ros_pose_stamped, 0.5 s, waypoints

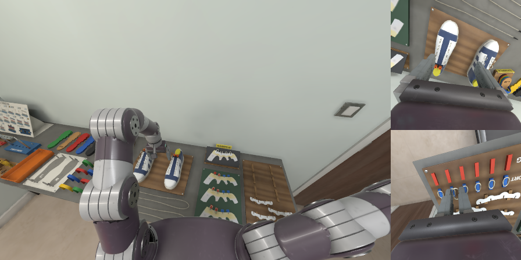R 141 -491 55, 0 0 -100, 22 98 0, 18. L 454 213 251, 0 0 -100, 0 100 0, 94. Base. Camera 23 -1 884, 72 2 -69, 2 -100 0
right_pose: {position: {x: 0.1413, y: -0.4913, z: 0.0554}, orientation: {x: -0.108, y: -0.994, z: -0.001, w: 0.001}}
right_gripper: {position: 0.0176}
left_pose: {position: {x: 0.4545, y: 0.2131, z: 0.2513}, orientation: {x: 0.000, y: 1.000, z: 0.001, w: 0.000}}
left_gripper: {position: 0.0940}
base: {forward: 0.0000, left: 0.0000, turn_left: 0.000}

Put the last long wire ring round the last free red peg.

right_pose: {position: {x: 0.2739, y: -0.3507, z: 0.0574}, orientation: {x: -0.170, y: -0.985, z: 0.001, w: 0.000}}
right_gripper: {position: 0.0156}
left_pose: {position: {x: 0.4550, y: 0.2134, z: 0.2507}, orientation: {x: 0.000, y: 1.000, z: 0.000, w: 0.000}}
base: {forward: 0.0000, left: 0.0001, turn_left: 0.000}
